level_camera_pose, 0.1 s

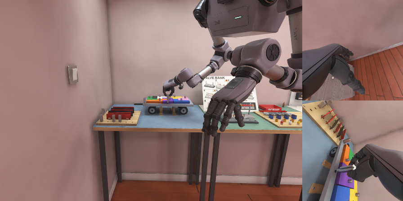R 120 274 1252, 1 86 51, -95 -15 28, 4, tips 16 32 124, 21 57 125, 5 45 62, -12 43 56, -28 40 51. L 206 193 467, 5 100 -8, 95 -2 32, 96, tips 15 12 123, 26 -105 124, 5 -106 125, -16 -106 122, -40 -102 103. Base. Camera 415, 0 24 97, 100 0 0
R530568563501586551405485528004t500500500i500500500m500500500r500500500l500500500 L552548367505600492595498532096t500500500i500500500m500500500r500500500l500500500 B500500500

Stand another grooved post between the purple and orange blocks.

R530569563501586552405485528000t502509497i499491497
